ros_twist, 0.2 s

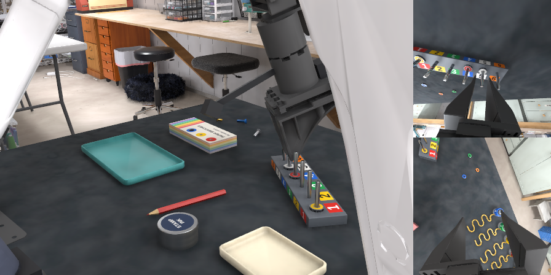R 371 -316 174, 52 25 -82, 83 -35 42, 75. L 448 58 45, 27 -21 -94, 62 79 0, 25. Camera -86 -322 313, 64 68 -35, 71 -70 -4

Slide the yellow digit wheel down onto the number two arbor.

right_twist: {linear: {x: 0.000, y: 0.000, z: 0.000}, angular: {x: 0.00, y: 0.00, z: 0.00}}
right_gripper: {position: 0.075}
left_twist: {linear: {x: -0.021, y: -0.034, z: 0.131}, angular: {x: -0.01, y: -0.02, z: 0.02}}
left_gripper: {position: 0.025}
